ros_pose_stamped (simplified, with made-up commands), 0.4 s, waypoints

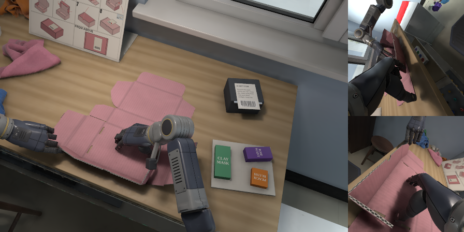R 467 -12 15, 1 3 -100, -4 100 3, 96, tips 15 -11 123, 21 106 124, 4 106 125, -13 107 121, -28 104 102. L 370 235 33, 42 -1 -91, -7 100 -4, 57, tips 15 2 124, 16 -96 125, 6 -44 74, -10 -40 66, -22 -39 59. Base. Camera 122 -223 807, 55 16 -82, 38 -92 8
right_pose: {position: {x: 0.4665, y: -0.0122, z: 0.0151}, orientation: {x: -0.022, y: 1.000, z: 0.015, w: 0.005}}
right_gripper: {position: 0.0960}
right_thumb: {thumb_x: 0.0153, thumb_y: -0.0114, thumb_z: 0.1226}
right_index: {index_x: 0.0213, index_y: 0.1061, index_z: 0.1241}
right_middle: {middle_x: 0.0039, middle_y: 0.1064, middle_z: 0.1254}
right_ring: {ring_x: -0.0128, ring_y: 0.1070, ring_z: 0.1214}
right_little: {little_x: -0.0278, little_y: 0.1045, little_z: 0.1021}
left_pose: {position: {x: 0.3696, y: 0.2347, z: 0.0328}, orientation: {x: -0.036, y: 0.976, z: -0.012, w: 0.214}}
left_gripper: {position: 0.0572}
left_thumb: {thumb_x: 0.0147, thumb_y: 0.0024, thumb_z: 0.1243}
left_index: {index_x: 0.0157, index_y: -0.0961, index_z: 0.1254}
left_middle: {middle_x: 0.0061, middle_y: -0.0436, middle_z: 0.0739}
left_ring: {ring_x: -0.0099, ring_y: -0.0399, ring_z: 0.0660}
left_little: {little_x: -0.0216, little_y: -0.0391, little_z: 0.0594}
base: {forward: 0.0000, left: 0.0000, turn_left: 0.000}

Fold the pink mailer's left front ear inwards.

right_pose: {position: {x: 0.4657, y: -0.0115, z: 0.0040}, orientation: {x: -0.019, y: 1.000, z: 0.000, w: 0.001}}
right_thumb: {thumb_x: 0.0170, thumb_y: -0.0084, thumb_z: 0.1234}
right_index: {index_x: 0.0209, index_y: 0.1059, index_z: 0.1237}
right_middle: {middle_x: 0.0009, middle_y: 0.1084, middle_z: 0.1268}
right_ring: {ring_x: -0.0128, ring_y: 0.1060, ring_z: 0.1219}
right_little: {little_x: -0.0277, little_y: 0.1046, little_z: 0.1022}
left_pose: {position: {x: 0.4104, y: 0.2113, z: 0.0482}, orientation: {x: -0.036, y: 0.992, z: -0.029, w: 0.116}}
left_gripper: {position: 0.0571}
left_thumb: {thumb_x: 0.0151, thumb_y: 0.0029, thumb_z: 0.1245}
left_index: {index_x: 0.0155, index_y: -0.0959, index_z: 0.1259}
left_middle: {middle_x: 0.0061, middle_y: -0.0437, middle_z: 0.0738}
left_ring: {ring_x: -0.0101, ring_y: -0.0398, ring_z: 0.0652}
left_little: {little_x: -0.0211, little_y: -0.0392, little_z: 0.0593}
base: {forward: -0.0002, left: -0.0001, turn_left: 0.000}
